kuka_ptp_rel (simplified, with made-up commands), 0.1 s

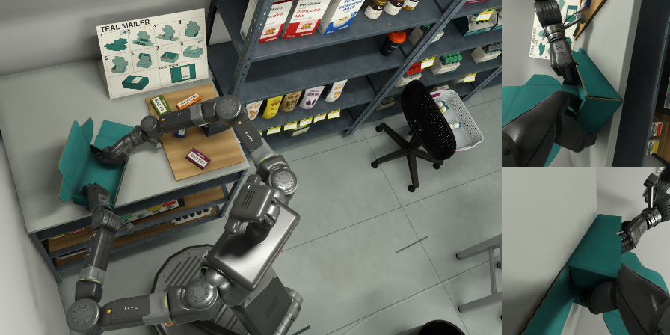R joints 87 30 -117 72 9 20 7, 627 -53 887, 78 32 -54, -38 92 -1, 0, tips 14 39 123, 24 52 125, 2 50 125, -10 43 56, -22 42 51. L joints 72 45 -87 107 37 -45 5, 536 118 895, 51 20 -83, -42 91 -5, 41, tips 15 -25 125, 21 -83 125, 4 -78 125, -13 -70 122, -28 -71 109. Torso joints 303. Base. Camera 29 537 2620, 6 -46 -88, -82 -53 22

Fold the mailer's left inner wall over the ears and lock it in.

R: GRIP(0.3)
L: PTP_REL {A1 -2.19, A2 0.28, A3 0.66, A4 0.32, A5 -6.25, A6 0.78, A7 1.09}
L: GRIP(36.0)
L: SET_thumb({thumb_x 0.0, thumb_y -1.6, thumb_z 0.0})
L: SET_ring({ring_x 0.0, ring_y -0.3, ring_z 1.1})
L: SET_little({little_x 0.0, little_y 1.4, little_z 0.0})
